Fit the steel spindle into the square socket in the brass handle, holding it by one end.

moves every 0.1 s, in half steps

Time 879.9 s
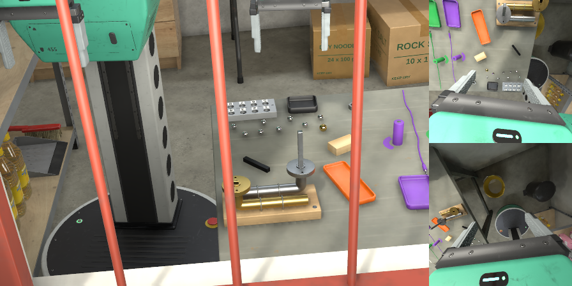C532 R426614490499600501401499512110e345578532 L525637537500600500401500511110e578622601

R499498502 L499498502
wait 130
L497498497500494500497
L497500488500486500491
L500502482500476500500
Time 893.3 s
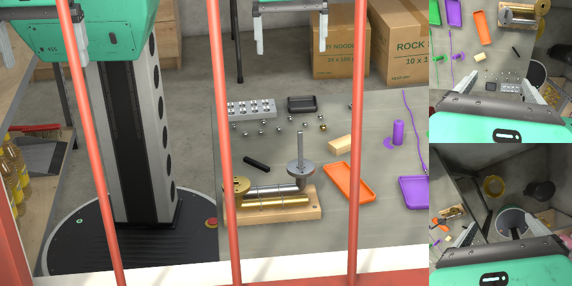C532 R426614490499600501401499512110e345578532 L525637535500600500400500504101e578621601

R497498503 L498502476500470500493
L499502471500466500500
L499502469500464500493
L499502469500462498500
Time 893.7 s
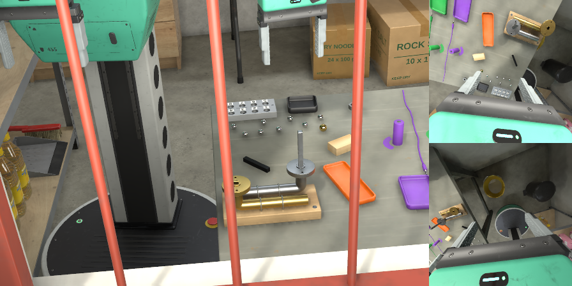C532 R426614490499600501401499512110e345578532 L526638529500600501402500479087e577617597

L499504469500462498493
L499504469498464500500
L499504469498464500493
L499502469498462500500
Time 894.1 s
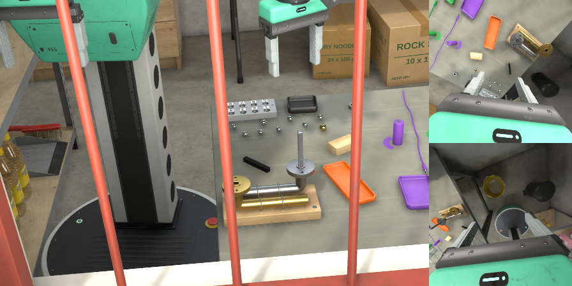C532 R426614490499600501401499512110e345578532 L526639522501600500412501453073e577614593

L499502469500462500493
L500504467500464500500
L500506469500464500492
L499504469498462500500
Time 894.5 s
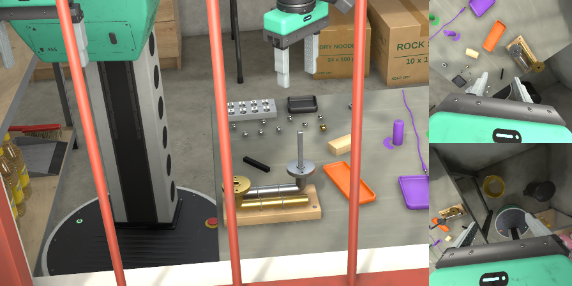C532 R426614490499600501401499512110e345578532 L526641514500600501428500430058e576610589

L499504469498462500493
L497506470500464500500
L499506469500464500493
L499506469500462500500
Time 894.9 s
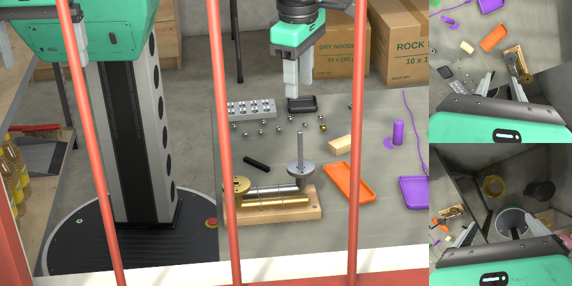C532 R426614490499600501401499512110e345578532 L526643507500600500450500413044e574606584

L499506471500462498496
L499508471498464499500
L499510471498464500500e491478482
L499512471500462500500e488472478
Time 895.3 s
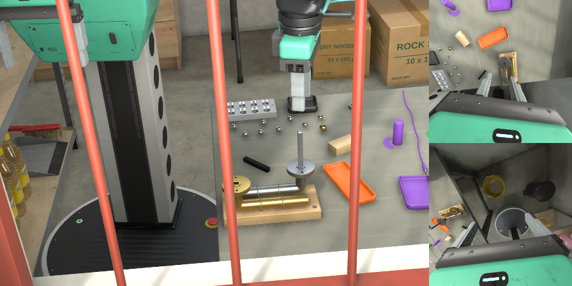C532 R426614490499600501401499512110e345578532 L527645501500600500476500403040e573602580

L499512471500462500500e488474478
L498512476498466500500
R499498502 L500512482498472500500
L499510488500480500500
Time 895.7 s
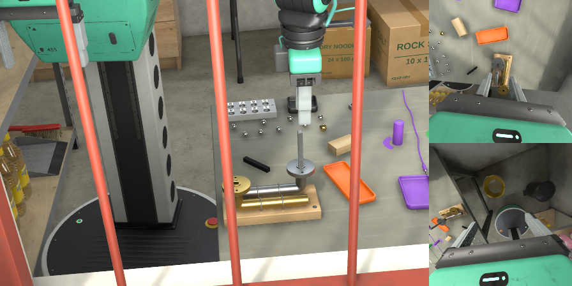C532 R426614490499600501401499512110e345578532 L527648495500600500499500400040e571598577

L498508492500486500500
hold
hold
hold
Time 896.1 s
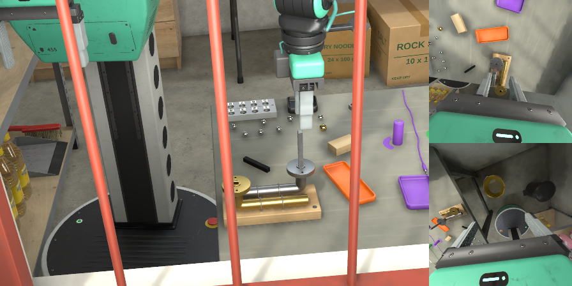C532 R426614490499600501401499512110e345578532 L527649494500600500503500400040e570598576

hold
hold
L497496505500498500500
L495494505
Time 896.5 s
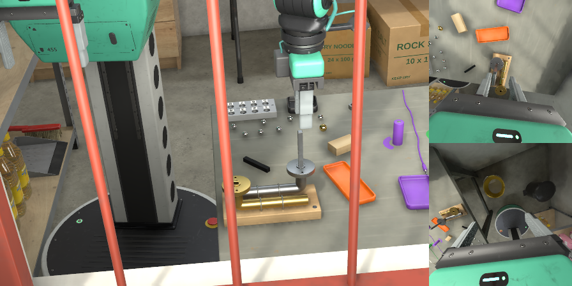C532 R426614490499600501401499512110e345578532 L527649495500600500504500400040e571598576

hold
hold
hold
hold
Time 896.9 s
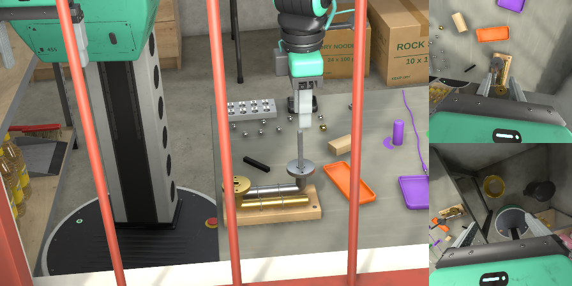C532 R426614490499600501401499512110e345578532 L526649495500600500504500400040e570598576

hold
hold
hold
hold
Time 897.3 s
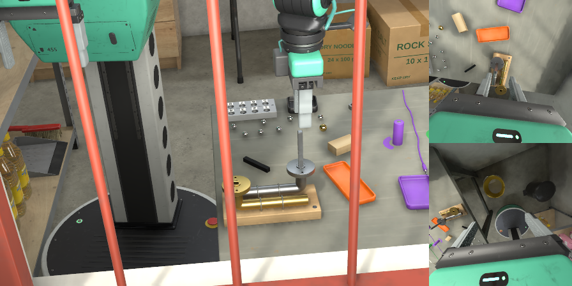C532 R426614490499600501401499512110e345578532 L526649495500600500504500400040e570598576

hold
hold
hold
hold
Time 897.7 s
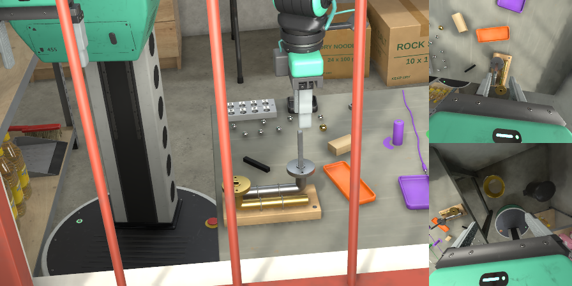C532 R426614490499600501401499512110e345578532 L526649495500600500504500400040e570598576

hold
hold
hold
hold
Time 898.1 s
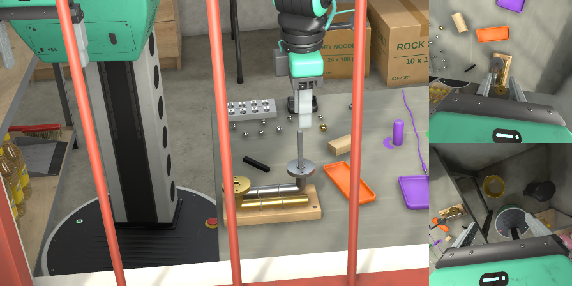C532 R426614490499600501401499512110e345578532 L526649495500600500504500400040e570598576

hold
hold
hold
hold
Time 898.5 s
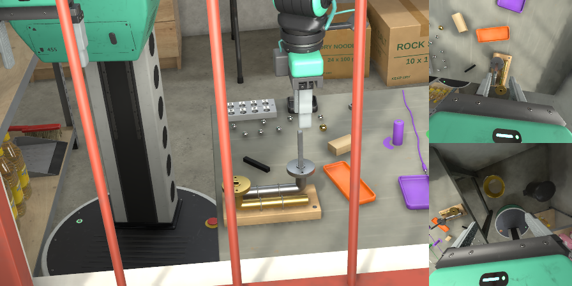C532 R426614490499600501401499512110e345578532 L526649495500600500504500400040e570598576

hold
hold
hold
hold
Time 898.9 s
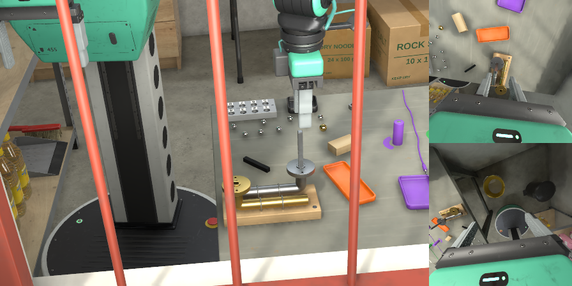C532 R426614490499600501401499512110e345578532 L526649495500600500504500400040e570598576

hold
hold
hold
hold
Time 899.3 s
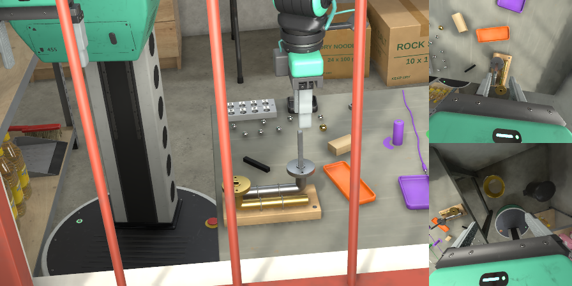C532 R426614490499600501401499512110e345578532 L526649495500600500504500400040e570598576

hold
hold
hold
hold
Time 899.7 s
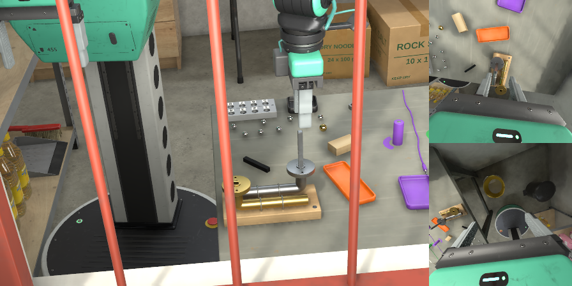C532 R426614490499600501401499512110e345578532 L526649495500600500504500400040e570598576

hold
hold
hold
hold
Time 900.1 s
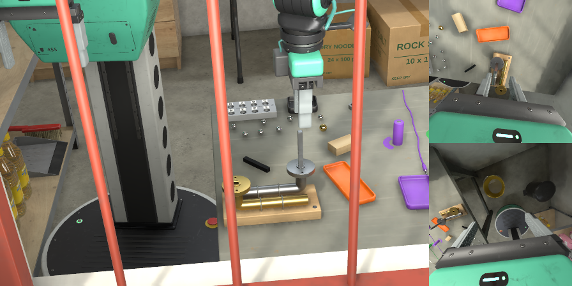C532 R426614490499600501401499512110e345578532 L526649495500600500504500400040e570598576

hold
hold
hold
hold
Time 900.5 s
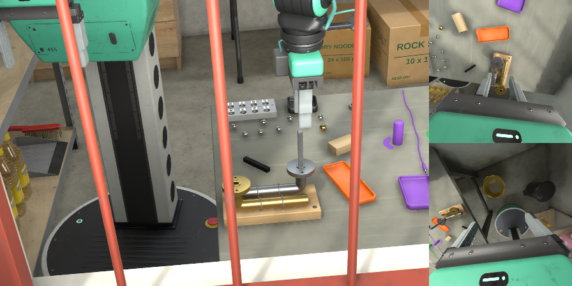C532 R426614490499600501401499512110e345578532 L526649495500600500504500400040e570598576

hold
hold
hold
hold
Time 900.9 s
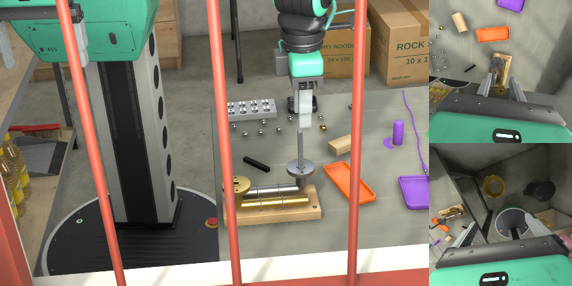C532 R426614490499600501401499512110e345578532 L526649495500600500504500400040e570598576

hold
hold
hold
hold
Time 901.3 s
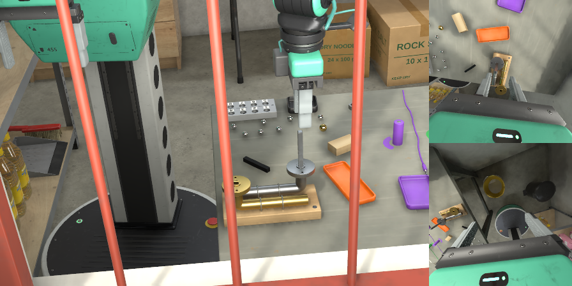C532 R426614490499600501401499512110e345578532 L526649495500600500504500400040e570598576

L498510507
L497522511
L498536515500502498500
L496546516
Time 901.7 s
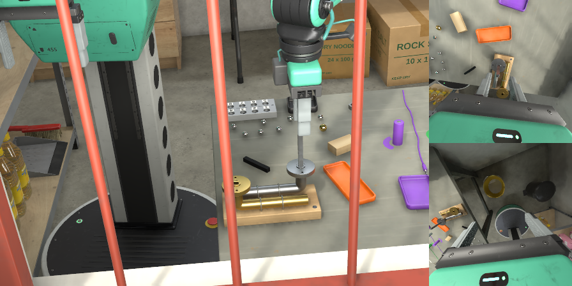C532 R426614490499600501401499512110e345578532 L526655497500600500503500400040e571599577

L497550513
L498548509
L499536504
L499526504
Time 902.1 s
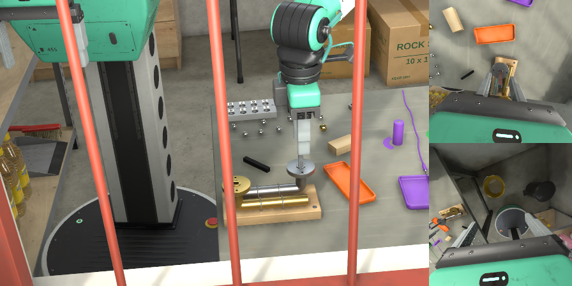C532 R426614490499600501401499512110e345578532 L526664498501600500503500400040e572602578

hold
hold
hold
L498498500500500500460
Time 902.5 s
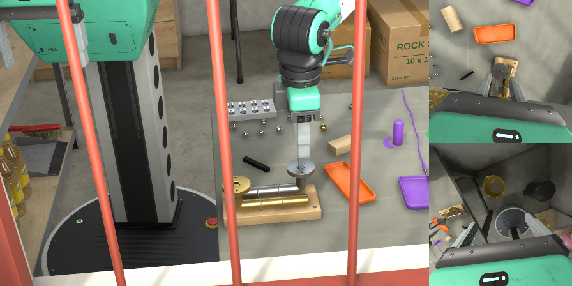C532 R426614490499600501401499512110e345578532 L526665498500600500503500400040e572602578

hold
L499498502
hold
hold
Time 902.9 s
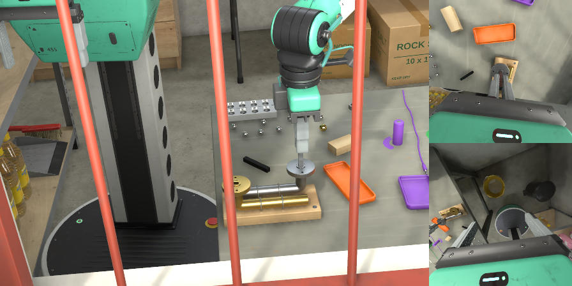C532 R426614490499600501401499512110e345578532 L526666498500600500503500400007e572602578

hold
hold
hold
hold
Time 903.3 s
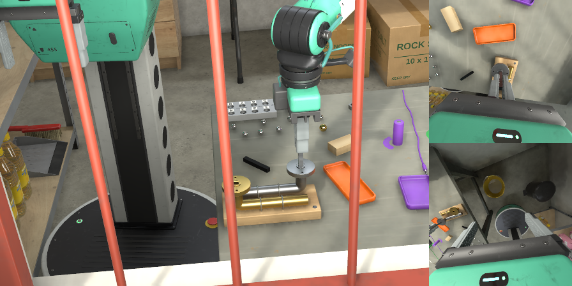C532 R426614490499600501401499512110e345578532 L526666498500600500503500400007e572602578

hold
hold
L499496502
L499490502
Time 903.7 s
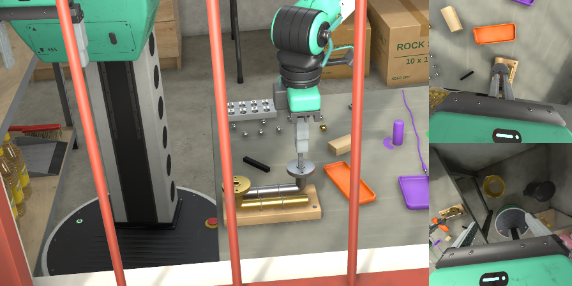C532 R426614490499600501401499512110e345578532 L526665498500600500503500400007e572602578

L499480502
L499470502
L497462503
L497458503
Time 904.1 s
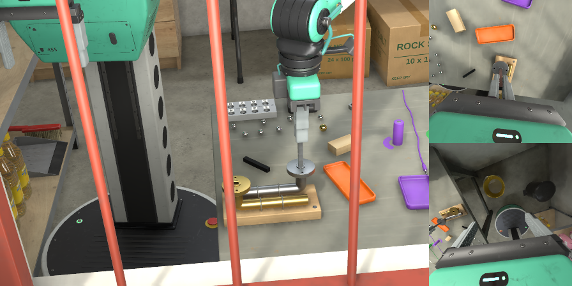C532 R426614490499600501401499512110e345578532 L526659498501600500503500400007e572601578

L494458501
L483464496
L465468492
L440478482
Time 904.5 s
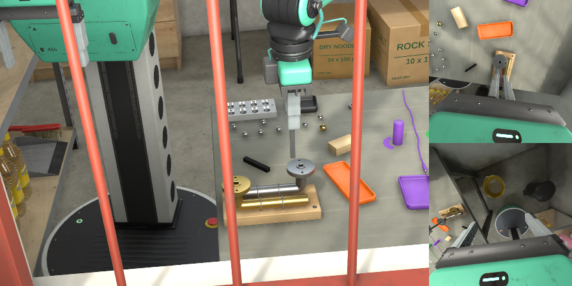C532 R426614490499600501401499512110e345578532 L521652496500600500503500400007e570597576

L418488477
L409498473
L409506475
L425512480
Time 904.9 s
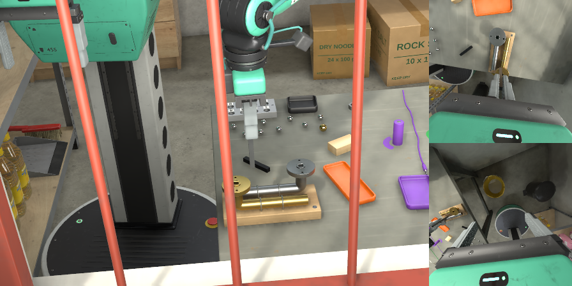C532 R426614490499600501401499512110e345578532 L503653490501600500503500400007e561587563

L445516485
L469518493
L485514498
L494506501
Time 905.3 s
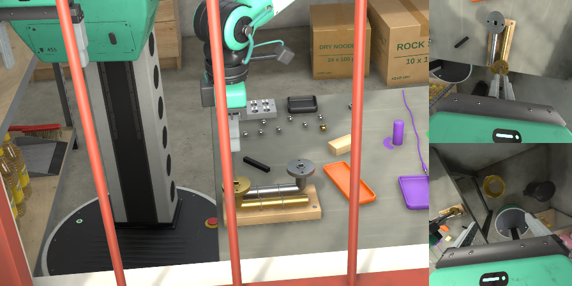C532 R426614490499600501401499512110e345578532 L497656488500600500503500400007e557584557

L497500503
hold
hold
hold
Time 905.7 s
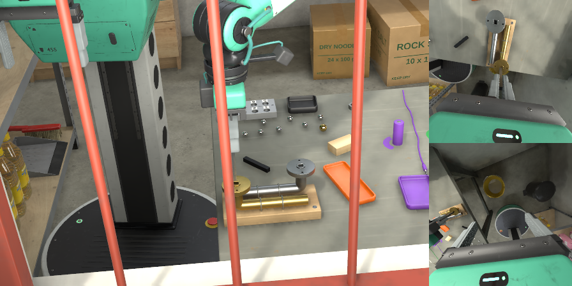C532 R426614490499600501401499512110e345578532 L497657488500600500503500400007e557584557

hold
hold
hold
hold
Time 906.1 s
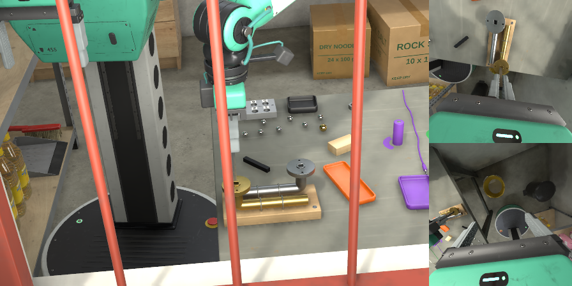C532 R426614490499600501401499512110e345578532 L497657488500600500503500400007e557584557

hold
hold
hold
hold
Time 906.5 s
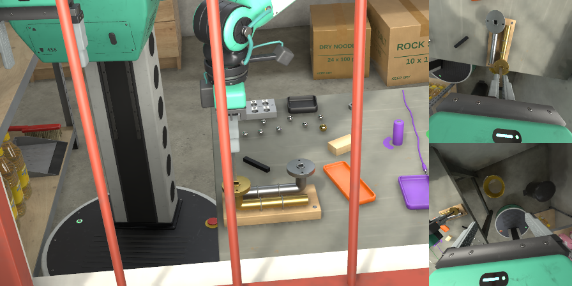C532 R426614490499600501401499512110e345578532 L497657488500600500503500400007e557584557

hold
hold
hold
hold
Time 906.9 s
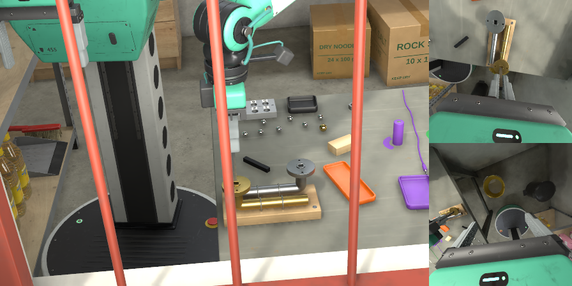C532 R426614490499600501401499512110e345578532 L497657488500600500503500400007e557584557

hold
hold
hold
hold
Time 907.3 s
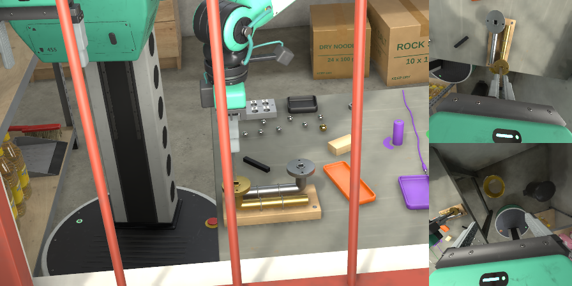C532 R426614490499600501401499512110e345578532 L497657488500600500503500400007e557584557

hold
hold
hold
hold
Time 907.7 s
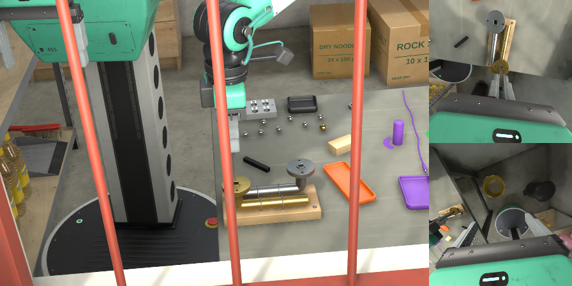C532 R426614490499600501401499512110e345578532 L497657488500600500503500400007e557584557

hold
hold
hold
hold
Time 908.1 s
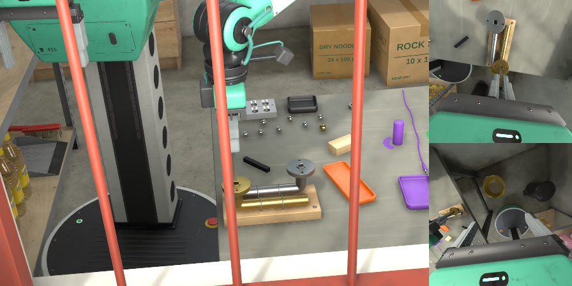C532 R426614490499600501401499512110e345578532 L497657488500600500503500400007e557584557

hold
hold
hold
hold
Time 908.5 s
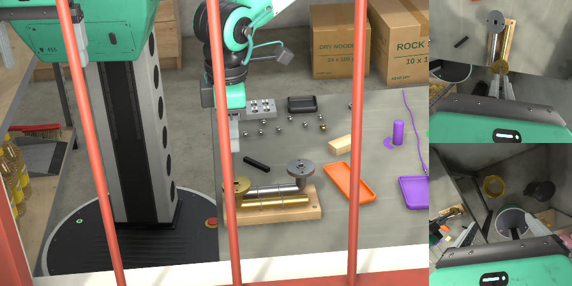C532 R426614490499600501401499512110e345578532 L497657488500600500503500400007e557584557

hold
hold
hold
hold
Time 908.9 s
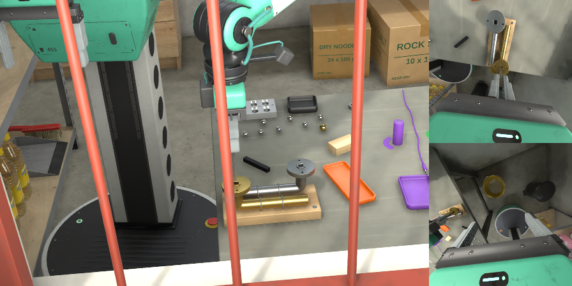C532 R426614490499600501401499512110e345578532 L497657488500600500503500400007e557584557

hold
hold
hold
hold
